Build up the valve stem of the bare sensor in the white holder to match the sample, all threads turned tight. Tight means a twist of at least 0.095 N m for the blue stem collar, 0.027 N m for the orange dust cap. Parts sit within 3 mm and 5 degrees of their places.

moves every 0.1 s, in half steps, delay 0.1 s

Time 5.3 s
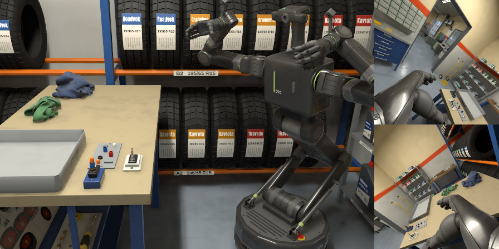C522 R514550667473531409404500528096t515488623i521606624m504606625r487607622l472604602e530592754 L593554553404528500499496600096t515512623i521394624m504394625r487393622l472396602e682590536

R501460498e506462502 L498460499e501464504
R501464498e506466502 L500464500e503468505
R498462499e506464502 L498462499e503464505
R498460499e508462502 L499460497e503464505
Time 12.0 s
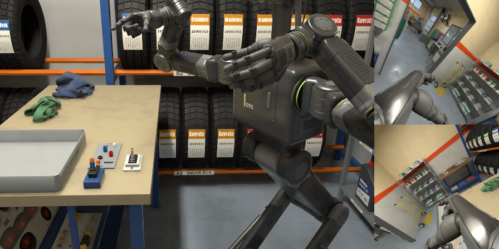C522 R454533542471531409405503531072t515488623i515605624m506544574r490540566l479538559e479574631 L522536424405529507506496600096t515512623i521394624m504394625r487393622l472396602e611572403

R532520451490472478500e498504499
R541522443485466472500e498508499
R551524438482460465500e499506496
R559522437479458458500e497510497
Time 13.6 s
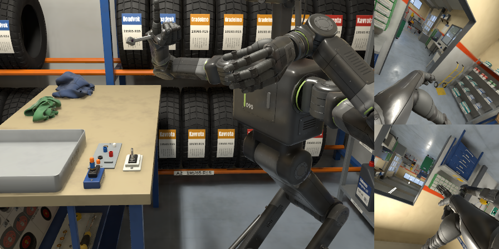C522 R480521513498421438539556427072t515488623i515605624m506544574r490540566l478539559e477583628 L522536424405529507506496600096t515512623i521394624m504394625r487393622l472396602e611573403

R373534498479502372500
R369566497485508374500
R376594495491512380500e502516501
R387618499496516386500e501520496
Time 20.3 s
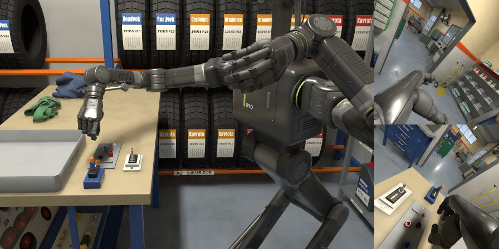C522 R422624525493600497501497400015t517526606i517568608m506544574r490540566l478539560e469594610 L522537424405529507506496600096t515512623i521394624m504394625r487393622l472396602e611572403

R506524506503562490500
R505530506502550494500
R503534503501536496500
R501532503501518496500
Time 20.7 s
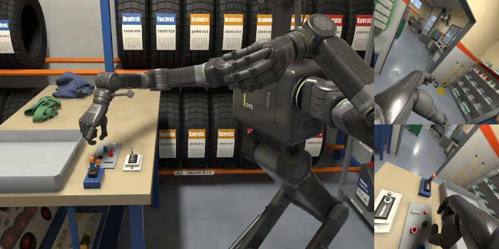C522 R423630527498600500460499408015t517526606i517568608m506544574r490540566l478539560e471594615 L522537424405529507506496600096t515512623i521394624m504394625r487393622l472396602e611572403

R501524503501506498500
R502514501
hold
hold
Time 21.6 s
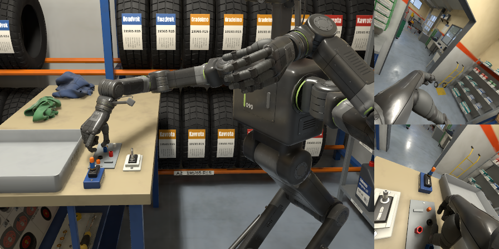C522 R423636527500600500453500412015t517526606i517568608m506544574r490540566l478539560e472596616 L522537424405529507506496600096t515512623i521394624m504394625r487393622l472396602e611572403

R500536500
R500534500
R502530501
R502518501
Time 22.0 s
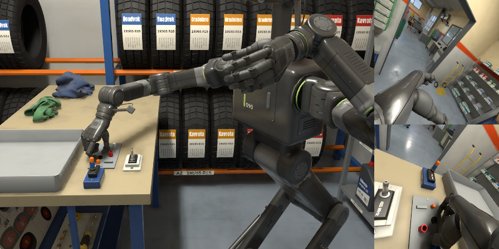C522 R423644527500600500453500412015t517526606i517568608m506544574r490540566l478539560e473599615 L522537424405529507506496600096t515512623i521394624m504394625r487393622l472396602e611572403

R502510501
R500504500
hold
R501502503
Rt500503500i500498501
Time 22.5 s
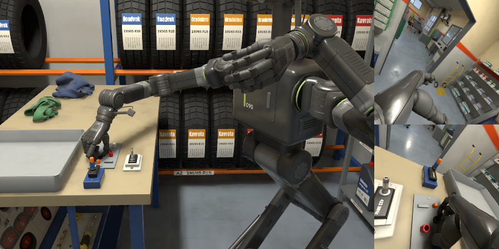C522 R423645527500600500453500412015t517526606i517568607m506544574r490540566l478539560e473600615 L522537424405529507506496600096t515512623i521394624m504394625r487393622l472396602e611572403

Rt500505500i500496501
hold
Ri500495500
Ri500495500
Rt500501500
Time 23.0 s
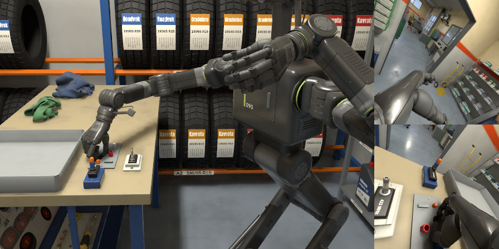C522 R423645527500600500453500412008t517531606i518563607m506544574r490540566l478539560e473600615 L522537424405529507506496600096t515512623i521394624m504394625r487393622l472396602e611572403

Rt500502500i500496501
Rt500501500i500500501
Ri500499499m500500499r500500499l501500499
Rt501503498i501497498m500500497r500500497l501500497
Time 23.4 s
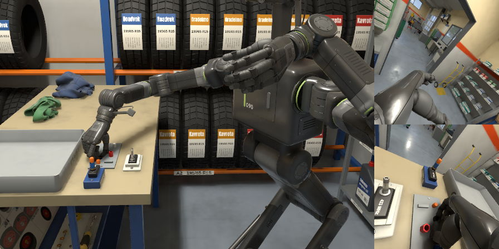C522 R423645527500600500453500412005t517532607i518560608m506544574r490540566l478539560e473600615 L522537424405529507506496600096t515512623i521394624m504394625r487393622l472396602e611572403

Rt501505497i501495497
Ri501495498m500500497r500500497l501500497
Rt501505498i501494498m500500497r500500497l500500498
Rm500500497r500500497l500500498
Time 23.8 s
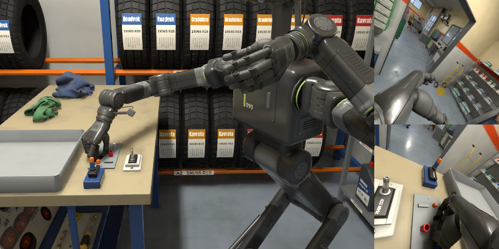C522 R423645527500600500453500412004t518533605i518560607m506544571r490540563l479539557e473600616 L522537424405529507506496600096t515512623i521394624m504394625r487393622l472396602e611572403

Rm500500497r500500497l500500498
Rm500500497r500500497l500501498
R502500501
R502496501t500504498m500500497r500501498l500501498
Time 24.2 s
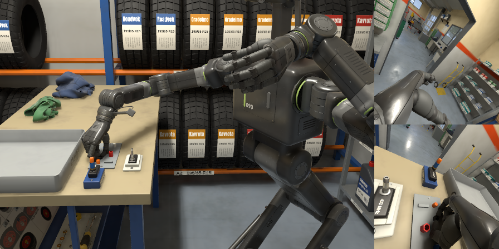C522 R423645527500600500453500412004t518533606i519560607m507544567r490540560l479540554e473600616 L522537424405529507506496600096t515512623i521394624m504394625r487393622l472396602e611572403

R502490501
R500480500
R502468501m500501498r500501499l500501499
R507454498
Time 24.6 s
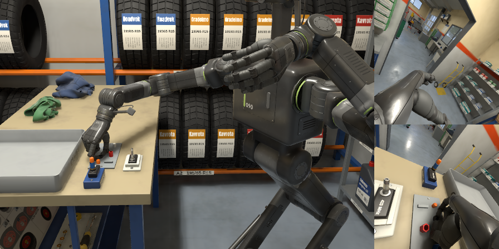C522 R423644527500600500453500412004t518533606i519560607m507544564r490541558l478541552e473599616 L522537424405529507506496600096t515512623i521394624m504394625r487393622l472396602e611572403

R519446493500494500500e494476505
R533440487500488500500r499501499
R553444483500482500500
R570450476500478500500
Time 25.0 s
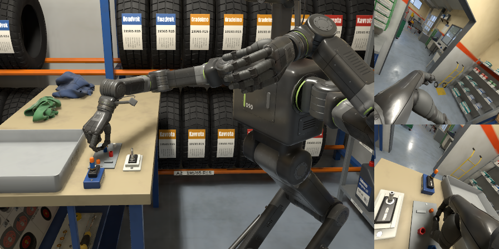C522 R427634526500600500456500410004t518533606i519560607m507545563r490542557l478542551e472595616 L522537424405529507506496600096t515512623i521394624m504394625r487393622l472396602e611573403

R584462472500474500500
R589470469500470500500
R582482471501472498500
R568496475501476498500
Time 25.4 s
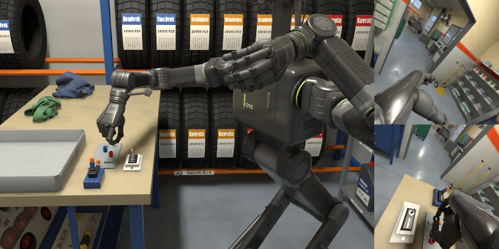C522 R443626520499600500472500404004t518533606i519560607m507545563r490542556l478542551e472594616 L522537424405529507506496600096t515512623i521394624m504394625r487393622l472396602e611573403

R551506482499484497500
R535508490498490499500
R518506495500494500500
hold
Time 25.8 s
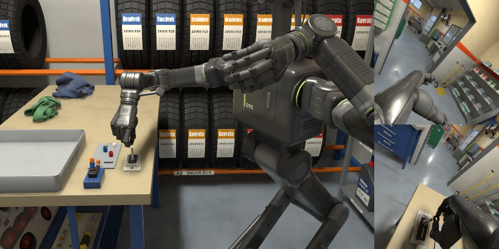C522 R454626516500600500485500401004t518533606i519560607m507545563r490542556l478542551e471595615 L522537424405529507506496600096t515512623i521394624m504394625r487393622l472396602e611573403

hold
hold
hold
hold
R499504502
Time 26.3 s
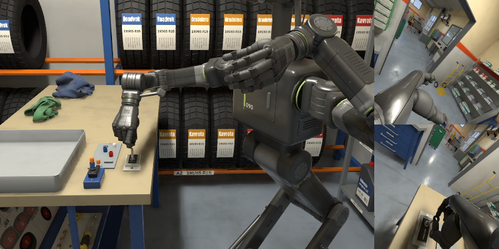C522 R455627516500600500486500401004t518533606i519560607m507545563r490542556l478542551e471595614 L522537424405529507506496600096t515512623i521394624m504394625r487393622l472396602e611573403

R499510502
R499516502
R499518502
R499520502
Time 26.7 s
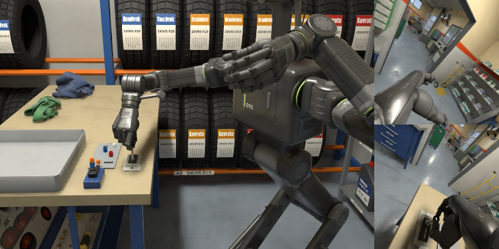C522 R454629516500600500486500401004t518533606i519560607m507545563r490542556l478542551e472596614 L522537424405529507506496600096t515512623i521394624m504394625r487393622l472396602e611573403

R501520503
R501526503
R500532500
R500534500
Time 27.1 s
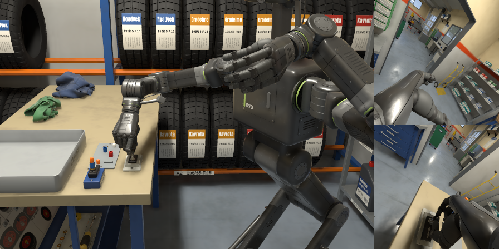C522 R454634516500600500486500401004t518533606i519560607m507545563r490542556l478542551e472597615 L522537424405529507506496600096t515512623i521394624m504394625r487393622l472396602e611573403

R502528501
R502518501
R500510500t500503499i501495498
Rt500501499i500498499
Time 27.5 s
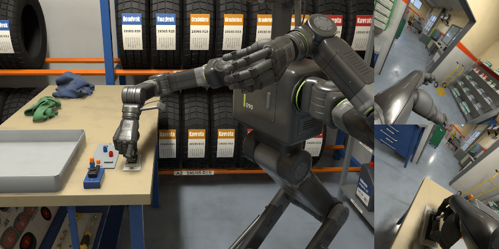C522 R454640516500600500486500401004t518533606i519560607m507545563r490542556l478542551e473599615 L522537424405529507506496600096t515512623i521394624m504394625r487393622l472396602e611573403

Rt500499500i500501500
Rt500498500
Rt500497501i500502500
Rt500497501i499503500
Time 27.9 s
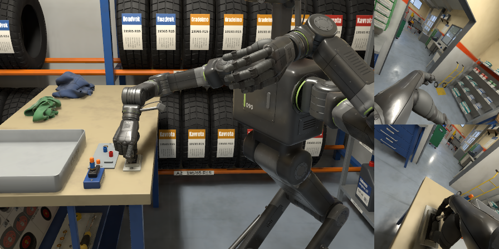C522 R454640516500600500486500401006t518532606i518561607m507545563r490542556l478542551e473600615 L522537424405529507506496600096t515512623i521394624m504394625r487393622l472396602e611573403

Rt500495500i499506500m500500502r500499501l500499501
Rm500499506r500497503l500500503
Ri500504500r500499506l501498505
Ri500502500m500500506r500500505l500499503
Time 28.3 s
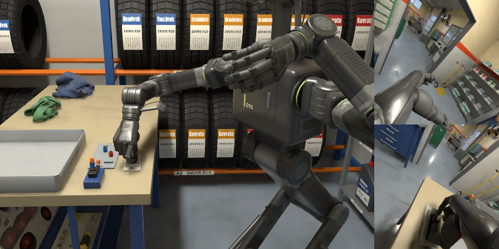C522 R454640516500600500486500401014t518526606i517567607m507544567r490540559l478541553e473600615 L522537424405529507506496600096t515512623i521394624m504394625r487393622l472396602e611573403

Rm500500506r500499503l501498503
Rt499500500r500500502l501499503
Rr500500502
Rm500500501r500500502
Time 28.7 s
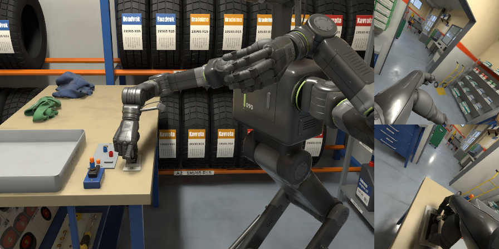C522 R454640516500600500486500401015t517526606i518568607m507544573r490540564l479539558e473600615 L522537424405529507506496600096t515512623i521394624m504394625r487393622l472396602e611573403

Rr500500502l500500501
Rl500500501
R501492503t500499500i499501500
R501482503
R500464500t500499500
R500446500
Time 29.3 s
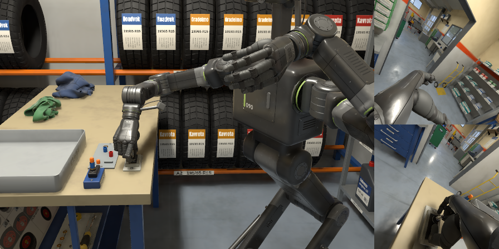C522 R454639516500600500486500401016t517525606i517569607m507544574r490540566l479539559e473599615 L522537424405529507506496600096t515512623i521394624m504394625r487393622l472396602e611573403

R493440508500502500500
R483446522500506500500
R462464543500512500500
R442482566500520500500e519472546
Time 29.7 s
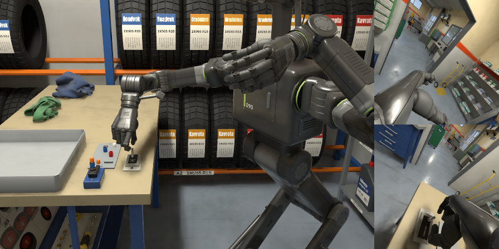C522 R453628518500600500484500401016t517525606i517569607m507544574r490540566l479539559e472595616 L522537424405529507506496600096t515512623i521394624m504394625r487393622l472396602e611573403

R429500581498524499500e527472554
R422508589500526500500
R422512589500526500500
R420514588500526500500
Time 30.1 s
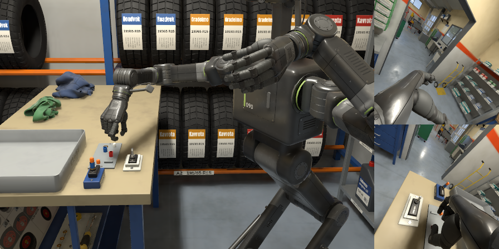C522 R439627533500600500469500405016t517525606i517569607m507544574r490540566l479539559e477590626 L522537424405529507506496600096t515512623i521394624m504394625r487393622l472396602e612572403

R430518577500522500500
R446528561500518500500
R465532537500512500500
R483530520
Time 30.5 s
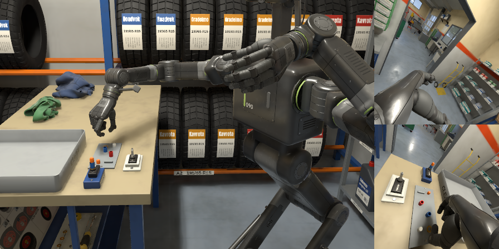C522 R425631548500600499455500411016t517525606i517569607m507544574r490540566l479539559e481588632 L522537424405529507506496600096t515512623i521394624m504394625r487393622l472396602e612572403

R494520506
R500510500
hold
hold
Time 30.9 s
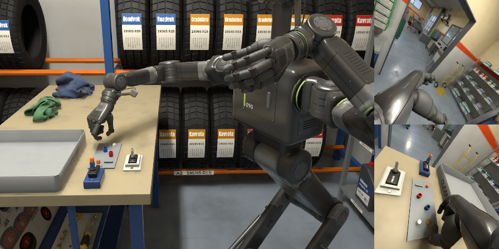C522 R423636551500600500452500412016t517525606i517569607m507544574r490540566l479539559e482589633 L522537424405529507506496600096t515512623i521394624m504394625r487393622l472396602e611572403

hold
hold
R503506499
R503516499
R502530501
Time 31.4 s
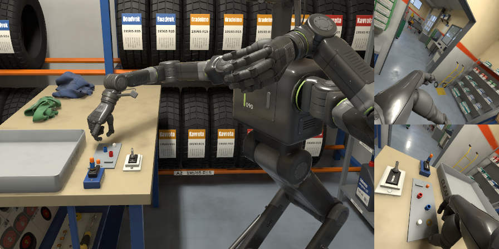C522 R423637551500600500452500412016t517525606i517569607m507544574r490540566l479539559e482589633 L522537424405529507506496600096t515512623i521394624m504394625r487393622l472396602e611572403

R500536500
R500534500
R500524500
R500516500
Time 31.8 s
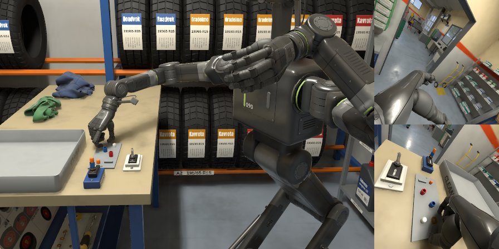C522 R423644551500600500452500412016t517525606i517569607m507544574r490540566l479539559e482591632 L522537424405529507506496600096t515512623i521394624m504394625r487393622l472396602e611572403

R500510500
hold
hold
Rt500503500i500498501
Rt501505500i501496501
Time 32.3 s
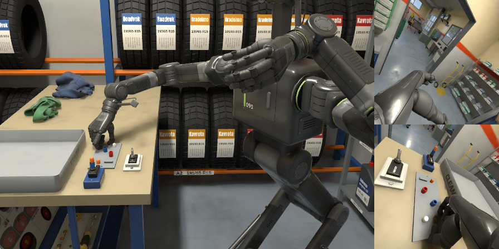C522 R423645551500600500452500412016t517525606i517569607m507544574r490540566l479539559e482592632 L522537424405529507506496600096t515512623i521394624m504394625r487393622l472396602e611572403

hold
R502502501i500495500
Ri500495500
R502502501502500501500t500501500
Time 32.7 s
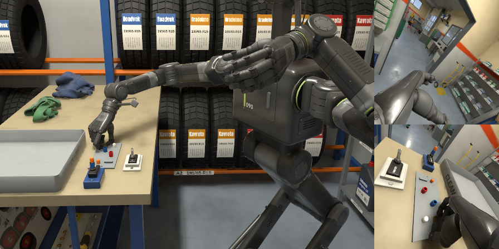C522 R423645551500600499452500412009t518530606i518565607m507544574r490540566l479539559e482592632 L522537424405529507506496600096t515512623i521394624m504394625r487393622l472396602e612572403

Rt500502501i501496501
Rt500503501i501496501
Rt500504500i501496501
Rt500500499i500499499
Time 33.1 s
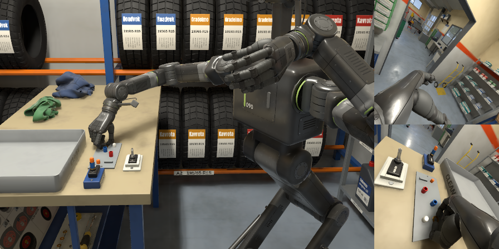C522 R423645551500600500452500412005t518531607i519560608m507544574r490540566l479539559e482592632 L522537424405529507506496600096t515512623i521394624m504394625r487393622l472396602e611572403

Rt500503498i500497498m500500498r500501499l500500499
Rt500504497i500496497m500500497r500500497l501500497
Rm500500497
Rt500505498i501495498m500500497r500500497l501501497
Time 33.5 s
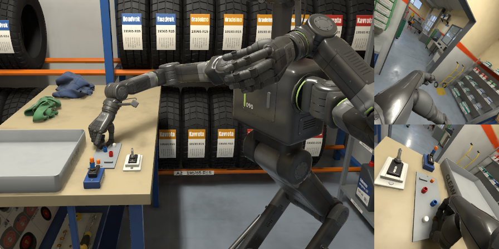C522 R423645551500600500452500412005t518532607i518560607m507544572r490540564l479539558e482592632 L522537424405529507506496600096t515512623i521394624m504394625r487393622l472396602e611572403

Rt500504498m500500497r500500497l501501497
Rm500500497
Rm500500497r500500497l500500498
hold
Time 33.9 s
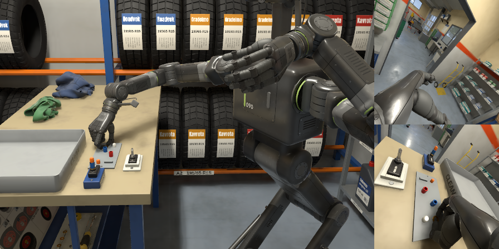C522 R423645551500600500452500412005t518532607i518560608m507544568r490540561l479540554e482592632 L522536424405529507506496600096t515512623i521394624m504394625r487393622l472396602e611572403

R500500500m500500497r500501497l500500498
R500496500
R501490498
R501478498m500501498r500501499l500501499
